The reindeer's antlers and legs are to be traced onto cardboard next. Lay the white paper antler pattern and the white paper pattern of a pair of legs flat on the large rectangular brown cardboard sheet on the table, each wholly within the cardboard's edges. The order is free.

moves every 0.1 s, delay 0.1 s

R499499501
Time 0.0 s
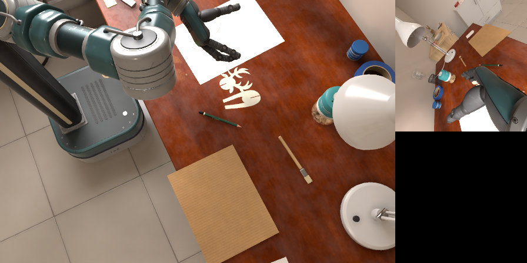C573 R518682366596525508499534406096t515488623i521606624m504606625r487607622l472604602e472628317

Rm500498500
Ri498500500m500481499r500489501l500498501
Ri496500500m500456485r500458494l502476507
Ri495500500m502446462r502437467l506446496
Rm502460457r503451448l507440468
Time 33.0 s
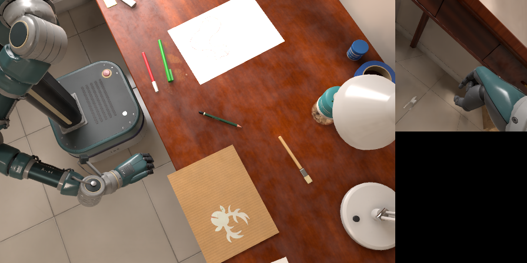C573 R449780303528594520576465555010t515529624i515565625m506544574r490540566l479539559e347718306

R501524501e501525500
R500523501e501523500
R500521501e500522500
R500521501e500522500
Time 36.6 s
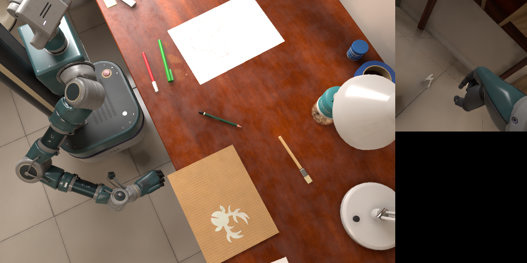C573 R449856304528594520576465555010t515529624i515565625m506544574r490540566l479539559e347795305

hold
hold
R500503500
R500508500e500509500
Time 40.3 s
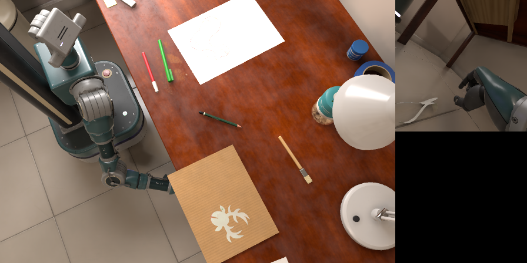C573 R488893346513572568515431571010t515529624i515565625m506544574r490540566l479539559e407849307

hold
hold
hold
hold
R497501499500498497500
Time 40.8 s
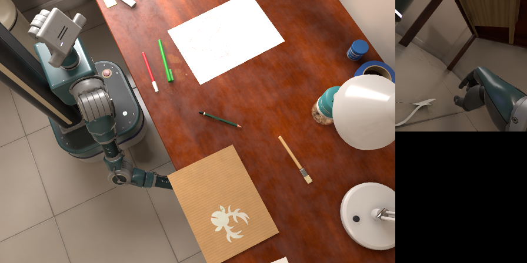C573 R490893348512571570512429570010t515529624i515565625m506544574r490540566l479539559e411850309

R495502498499495495500
R492503496499492492500
R490503494499491489500
R488504493499489487500
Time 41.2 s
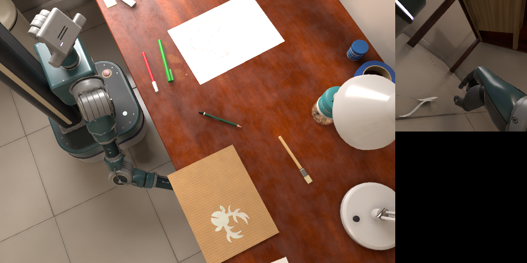C573 R488894347512570570501429571010t515529624i515565625m506544574r490540566l479539559e412849308

R488504492498489487500
R488504492498488487500
R487504493498488487500
R487505493498488487500
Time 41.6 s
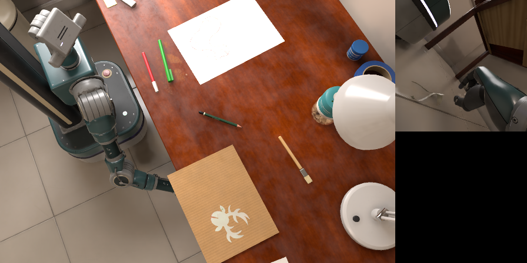C573 R483896344514569571477433570010t515529624i515565625m506544574r490540566l479539559e413848307

R487505493498489488500
R486507495499492491500
R485510498499495494500e494503502
R485512500
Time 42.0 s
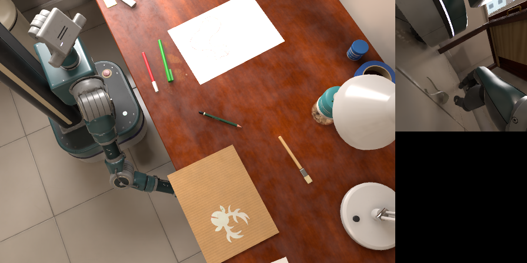C573 R478899341515568571459439567010t515529624i515565625m506544574r490540566l479539559e414847305

R487511501500499499500
R491507500
hold
hold
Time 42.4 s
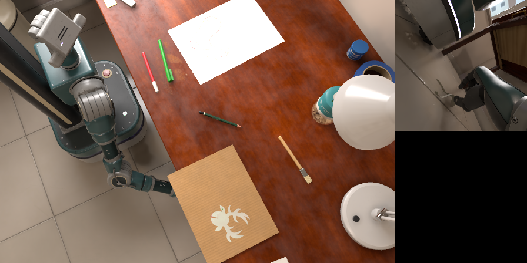C573 R473902341515568572457440567010t515529624i515565625m506544574r490540566l479539559e411848306

hold
hold
hold
R500499500
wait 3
R501503502
R502507504
R503509507
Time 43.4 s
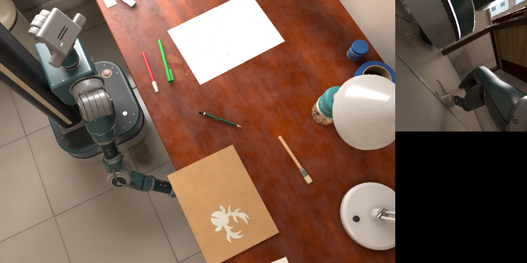C573 R474903341515568571457440567010t515529624i515565625m506544574r490540566l479539559e411848306

R503508507
R502507508
R501506507
R501506507
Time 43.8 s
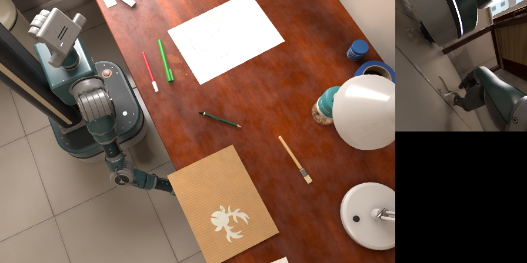C573 R475906344515568572457439567010t515529624i515565625m506544574r490540566l479539559e413849308

R501506507
R501504505
hold
hold
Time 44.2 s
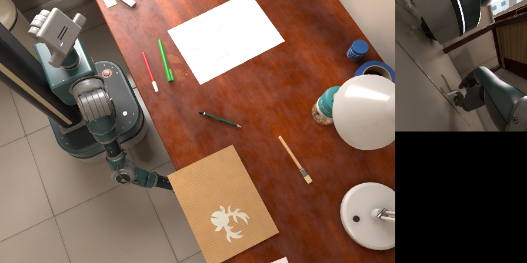C573 R475909347515568572457440567010t515529624i515565625m506544574r490540566l479539559e414850310

hold
Rt500504500i501496500
hold
Ri500496500
Rt500504500i500496500
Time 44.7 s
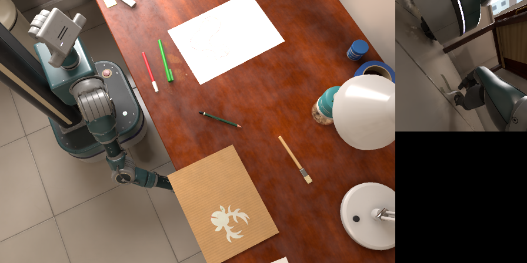C573 R475908347515568572457440567006t515532624i516561625m506544574r490540566l479539559e414850310

Ri500496500
Rt500504500i501496500
Rt500504500i501496500
Ri500496500
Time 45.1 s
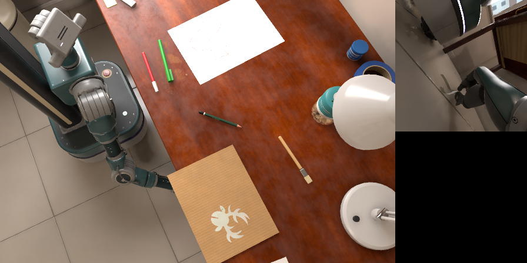C573 R475908347515568572457440567000t515536624i516557625m506544574r490540566l479539559e414850310

Rt500504500i500496500
Rt499504500i500496500
Rt500504500i501495499
Rt500505500i501494499
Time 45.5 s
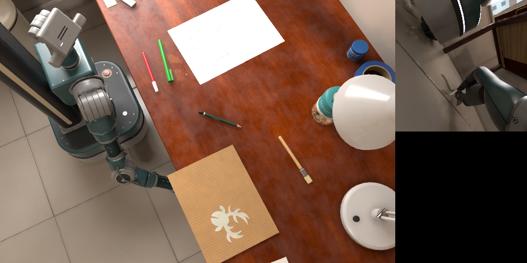C573 R475908347515568572457440567000t515539625i516553626m506544574r490540566l479539559e414850310

R500499500t500507499i501494498
R500498500t500507499
Rt500505498i501495499
R500498500t500507498i501494499m500500498r500500499l500500499
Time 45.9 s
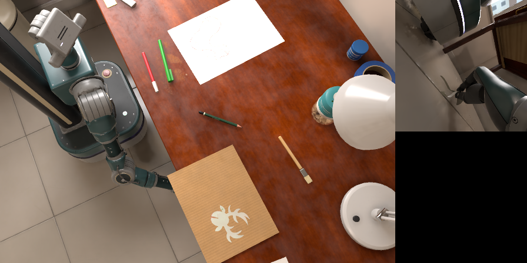C573 R475908347515568572457440567000t515539626i517552626m506544574r490540566l479539559e414850310

R500498500m500500497r500500498l500500498
R500497500
R500495500r500500498
R499492500m500500499l501500499
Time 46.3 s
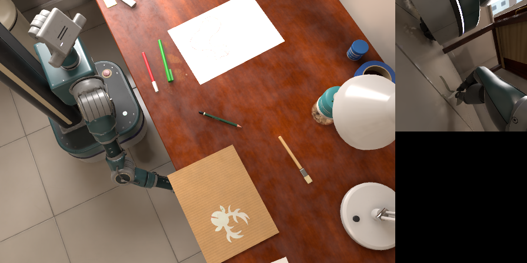C573 R475907347515568572457440567000t515539626i517552626m506544571r491540564l478539558e413850310

R499486500
R499479500
R500473500e489496494
R500470500e489496493
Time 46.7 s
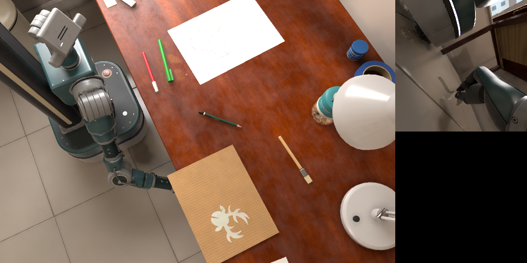C573 R475901347515568571457440567000t515539626i517552626m506544571r491540563l479539557e411849308

R500476500e492497495
R500487500
hold
hold
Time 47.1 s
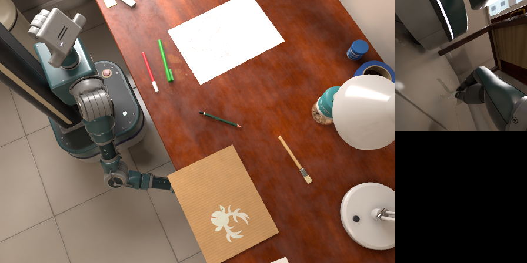C573 R475893347515568571457440567000t515539626i517552626m506544571r491540563l479539557e407848305

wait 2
R497495496501503501500
R493489491502507502500
R488481484504512503500
R485476480505515504500
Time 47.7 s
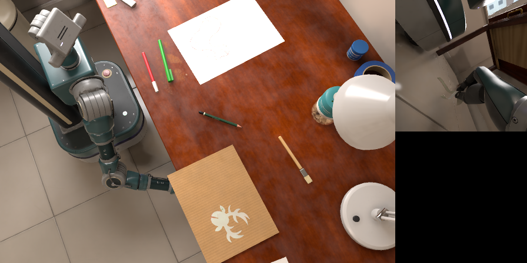C573 R474891345517568572460438568000t515539626i517552626m506544571r491540563l479539557e404847305

R483473477506517505500
R483472477506517505500
R482471476507518505500
R482471477507518505500e458494507
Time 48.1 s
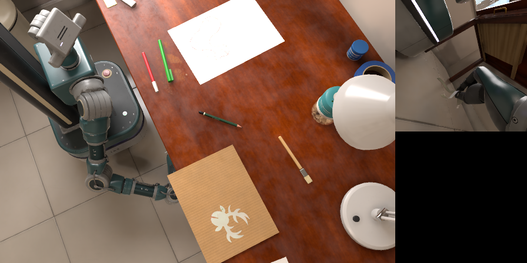C573 R468881337529564571480431570000t515539626i517552626m506544571r491540563l479539557e388844302

R482471477507518506500
R483471477507518505500
R483471477507519505500
R482472477507519505500
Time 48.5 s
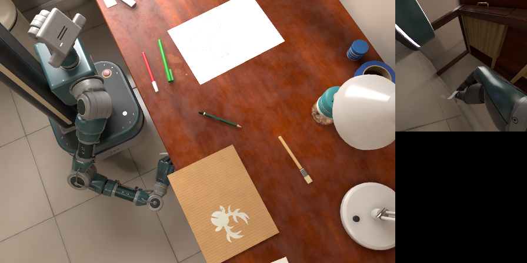C573 R462869327542560568502425566000t515539626i517552626m506544571r491540563l479539557e372841305

R482472477507518506500
R482471477507518505500
R483471478506518505500
R483471478506518505500e470488519
